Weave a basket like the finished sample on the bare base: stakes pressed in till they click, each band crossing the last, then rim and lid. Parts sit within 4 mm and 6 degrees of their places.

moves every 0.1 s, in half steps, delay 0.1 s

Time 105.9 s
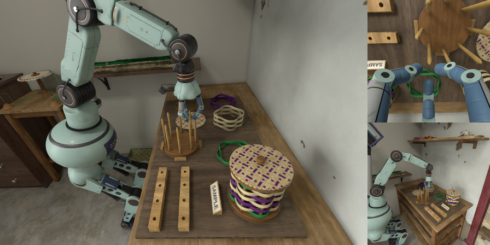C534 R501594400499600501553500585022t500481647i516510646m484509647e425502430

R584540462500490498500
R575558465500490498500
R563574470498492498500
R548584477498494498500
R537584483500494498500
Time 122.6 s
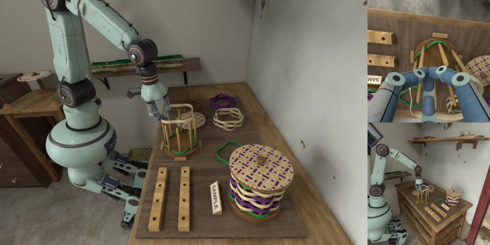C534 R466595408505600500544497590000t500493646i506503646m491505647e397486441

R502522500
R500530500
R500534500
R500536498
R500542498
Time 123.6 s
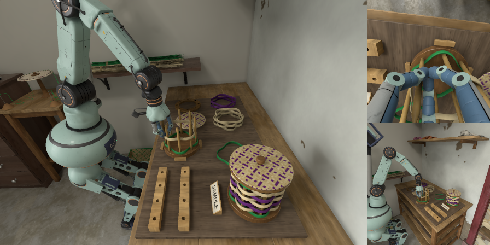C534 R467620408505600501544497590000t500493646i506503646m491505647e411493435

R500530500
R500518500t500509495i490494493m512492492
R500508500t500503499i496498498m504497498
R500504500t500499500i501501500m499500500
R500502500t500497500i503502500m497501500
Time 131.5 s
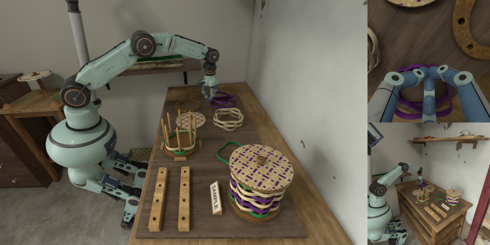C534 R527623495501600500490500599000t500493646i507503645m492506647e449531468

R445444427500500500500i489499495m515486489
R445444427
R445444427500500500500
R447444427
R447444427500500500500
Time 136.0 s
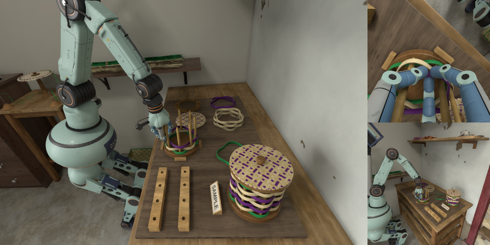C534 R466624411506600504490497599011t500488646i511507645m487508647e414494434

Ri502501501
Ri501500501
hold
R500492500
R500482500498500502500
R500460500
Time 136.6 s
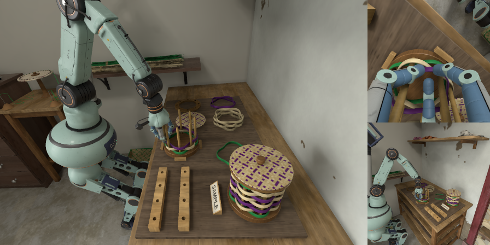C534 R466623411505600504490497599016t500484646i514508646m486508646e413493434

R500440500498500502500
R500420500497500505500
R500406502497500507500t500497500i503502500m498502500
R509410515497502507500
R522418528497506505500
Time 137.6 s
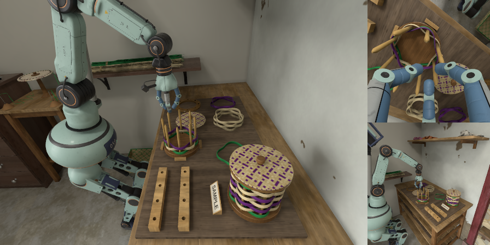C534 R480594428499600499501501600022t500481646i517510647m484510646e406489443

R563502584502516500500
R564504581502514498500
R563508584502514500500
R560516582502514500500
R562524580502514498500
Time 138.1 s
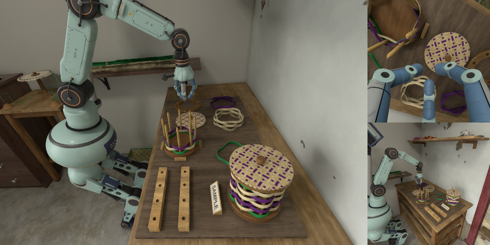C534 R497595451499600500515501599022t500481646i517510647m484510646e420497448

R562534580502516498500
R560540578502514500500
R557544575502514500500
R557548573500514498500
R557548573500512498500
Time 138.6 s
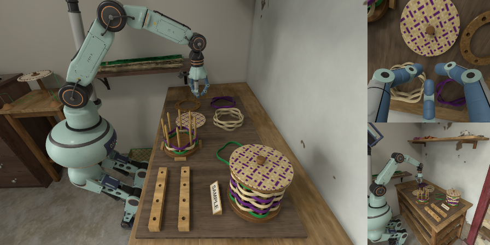C534 R513605473499600500529501596022t500481646i517510647m484510646e436511457

R557548573502512500500
R554548571502514500500
R554548571502514498500
R549544564502510498500
R540538551502508498500
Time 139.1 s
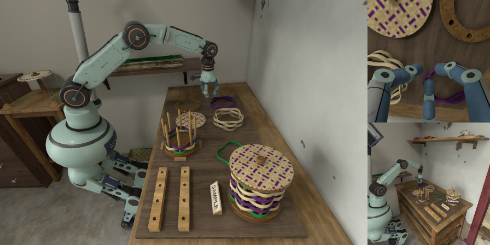C534 R528619493499600500541501591022t500481646i517510647m484510646e450533468

R527532534500506498500
R513524514
R505514503
R500504500502500500500
hold
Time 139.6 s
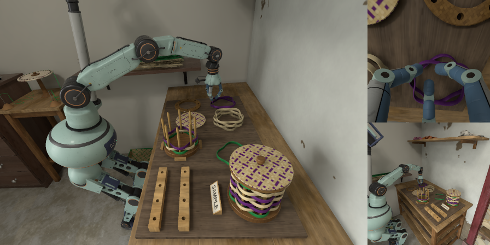C534 R533625499500600499544501590022t500481646i517510647m484510646e453542471

R500500500
hold
R500508500
R500518500
R500534500
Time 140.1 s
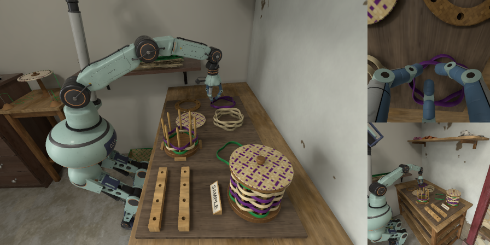C534 R533627499500600500544500590022t500481646i517510647m484510646e453542472

R500548500
R500544500
R500530500
R500516500
hold
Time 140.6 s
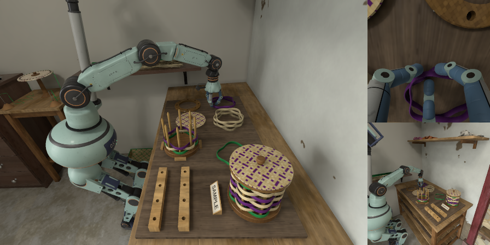C534 R533637499500600500544500590022t500481646i517510647m484510646e455547472

hold
Rt500504500i496498500m503498500
hold
Ri496498500m503498500
Rt500504500i496497500m504497500
Ri496497500
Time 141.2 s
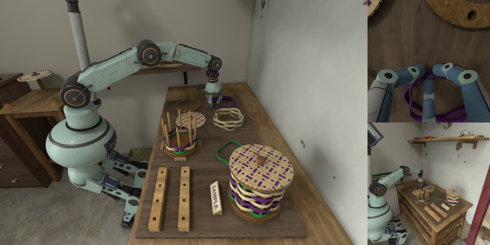C534 R533637499500600500544500590013t500486646i513507647m487508646e455546472

Rt500504500i496497500m504498500
Rt500504500i495497500m504498500
Rt500504501i495498500m504498500
Rt500501500i498500499m501499499
Rt500503498i494497496m506496496
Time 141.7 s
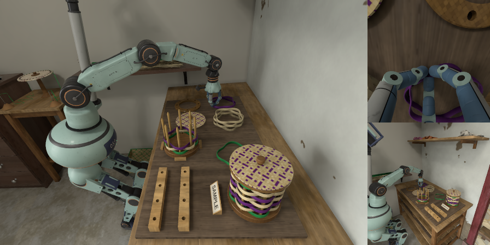C534 R533636499500600500544500590004t500490647i508504647m490506647e455546472

Rt500507495i489494492m512493492
Rt500511494i486492491m515491490
Rt500510494i487494492
hold
Rt500509495m514491491
hold
Ri487495493
R500496500
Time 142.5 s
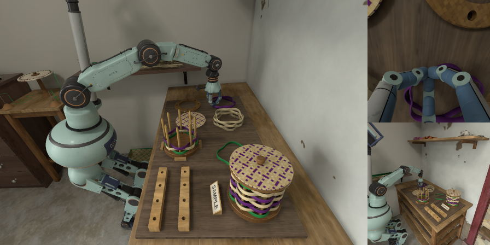C534 R533637499500600500544500590000t500492645i506502645m491505646e455546472

R500486500i487496493
R495474493m514490491
R484458479
R473448462
R459442445500500498500
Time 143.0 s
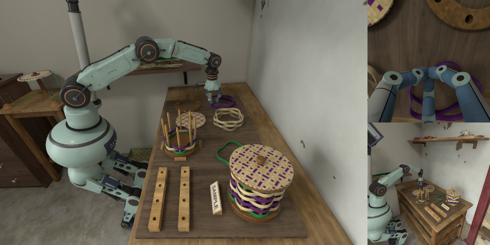C534 R531629496500600500544500590000t500492645i506502645m491505646e452536469

R449440432
R446440429
R448440428
R448440428500500500500
R447440427
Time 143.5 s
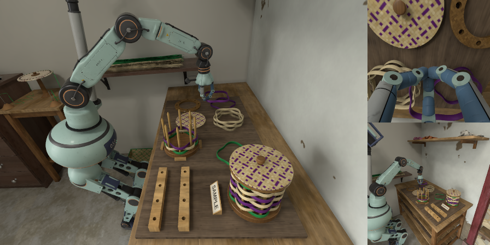C534 R517613477502600500544499590000t500492645i506502645m491505646e437512457

R447440427
R447444427498500500500i488497494
R445448425
R442456421500500500500
R440466418
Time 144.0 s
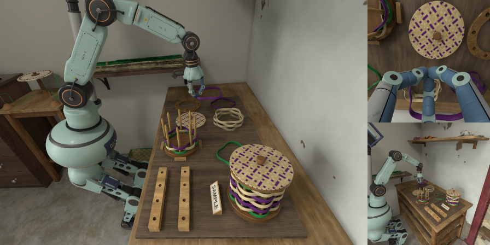C534 R502597456503600500544498590000t500492645i506503646m491505646e419496448

R439478416498500500500i487493491m515492491
R439490414
R437496412498500500500
R437498414500500498500i487494492
R437500412
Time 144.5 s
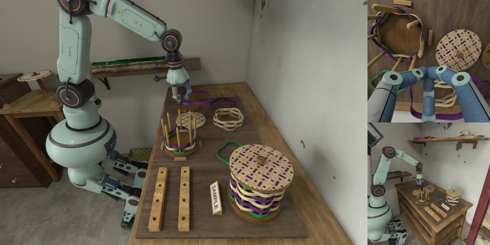C534 R485593433504600501544498590000t500492645i506502645m491505646e404489443

R437500414
R440500418498500500500m514491491
R450500428
R461504444
R478510470498500500500
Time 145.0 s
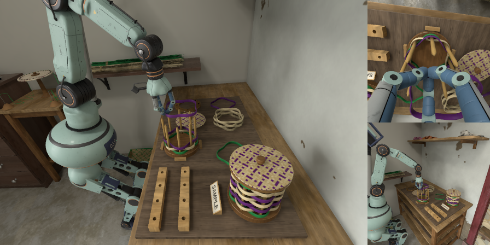C534 R469593411505600501544497590000t500492645i506502645m491505646e397486442

R489512486i487495492
R497508494
hold
hold
hold
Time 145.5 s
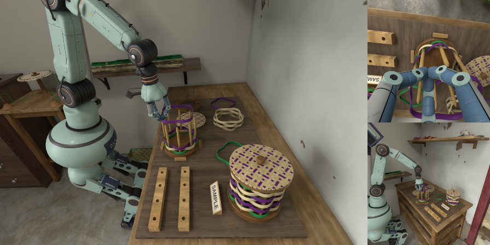C534 R466595408505600500544498590000t500492645i506502645m491505646e397486441

R502506502500502500500
R502512502
R502522500500502500500
R500530500
R500534500
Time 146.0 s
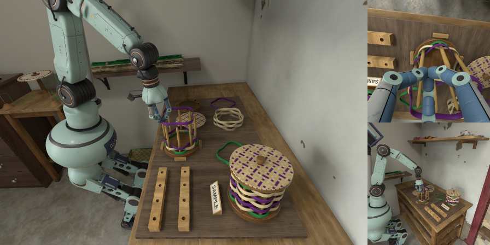C534 R467600408505600500545498589000t500492645i506502645m491505646e399487440

R500536500
R500542500
R500552500
R500558500
R500562500
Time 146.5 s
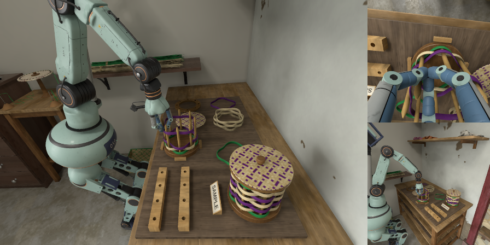C534 R467613408505600500545498589000t500492645i506502645m491505646e407490437

R500556500
R500544498
R500528498
R500518500t500507496i490496494m511493493
R500510500t500502499i496499498m504498498
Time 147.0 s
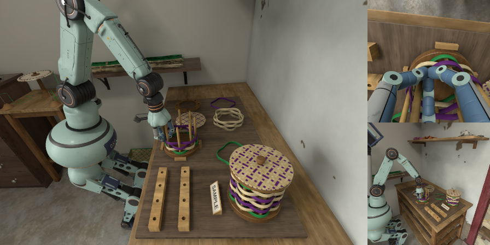C534 R467624408505600500545498589000t500492645i506502645m491505646e414494434

R500504500t500499500i501501500m499501500
R500502500t500497500i503502500m497501500
Rt500496500i504502500m497502500
hold
Ri504502500
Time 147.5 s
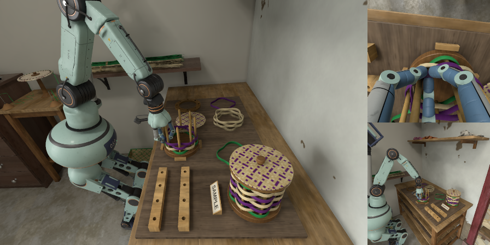C534 R467624408505600500545498589009t500488645i510504645m488507646e414494434

Rt500498501i503503501
Rt500498501i503503501m499500500
R500498500t500498501
R500490500t500498500
R500478500
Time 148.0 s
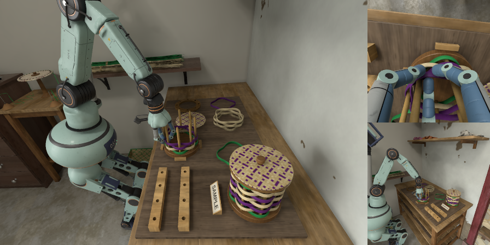C534 R467623408505600500545498589014t500485646i513507646m487507646e413494434

R500458500500500502500t500499500
R500440500m500501500
R500420502499500504500
R501406504499500506500t500497500i503502500m497502500
R512408512501502506500
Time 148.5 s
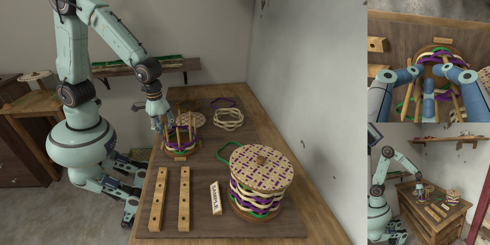C534 R467605408502600500545499589016t500483646i514508646m486508646e403489439

R527422523501504504500
R549454544500504502500
R568484560500506502500
R578500569500506502500
R578502569502508500500
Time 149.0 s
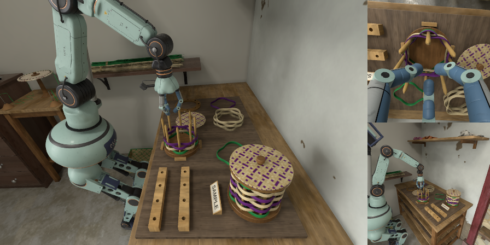C534 R481594421500600499549501587022t500481646i516509646m484510646e407490441

R574506569502508500500
R574510567502506498500
R576516567502506498500
R575522565502508500500
R573532565502508500500
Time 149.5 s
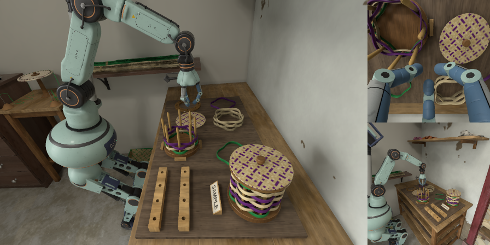C534 R502597440499600500555501583022t500481646i516509646m484510646e423499444

R571540562500506498500
R568544560500506498500
R566546561502506498500
R568546560502506498500
R566546559502506498500
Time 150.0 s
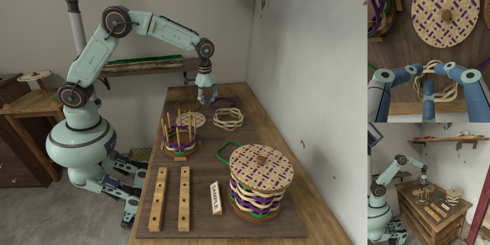C534 R521609457500600500560501580022t500481646i516509646m484510646e441515451

R556542550502506500500
R544536538
R526528521500502498500
R512522508
hold
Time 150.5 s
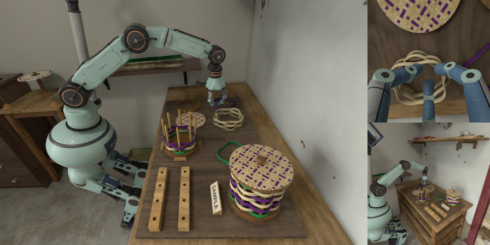C534 R531618466500600500563501578022t500481646i516509646m484510646e450528455

R500502500
R500500500
hold
R500502500
R500510500
R500520500
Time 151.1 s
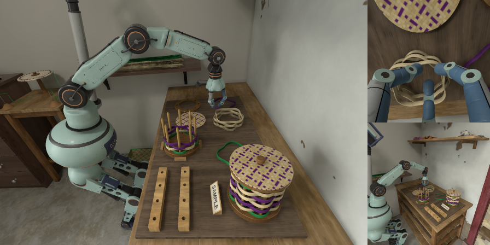C534 R532620466500600500563500578022t500481646i516509646m484510646e450528455

R500536500
R500548500
R500542500
R500528500
R500514500
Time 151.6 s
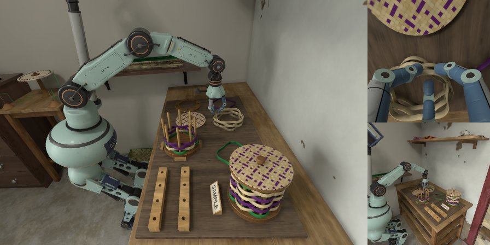C534 R532630466500600500563500578022t500481646i516509646m484510646e452532455

hold
hold
Rt500505500i496498500m504498500
hold
Rt500505500i496498500m504498500
Rt500505500i496498500m504497500
